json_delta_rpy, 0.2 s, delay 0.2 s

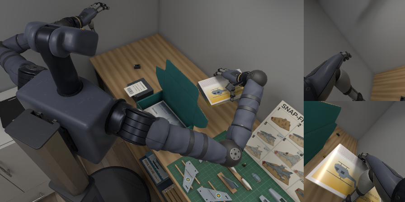R 552 -407 1052, 12 12 -99, 63 76 17, 96, tips 15 -27 115, 21 119 114, 4 119 117, -12 119 114, -28 111 97. L 546 259 1219, 67 -9 -73, -72 10 -68, 96, tips 16 30 112, 21 -123 113, 4 -123 115, -13 -124 111, -29 -120 89. Base. Camera -260 -455 1837, 57 30 -76, 46 -89 -1

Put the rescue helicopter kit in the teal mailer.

{"right": {"position": {"x": -0.7, "y": 15.4, "z": 46.9}, "rotation": {"roll": 2.6, "pitch": -2.0, "yaw": -3.2}}}
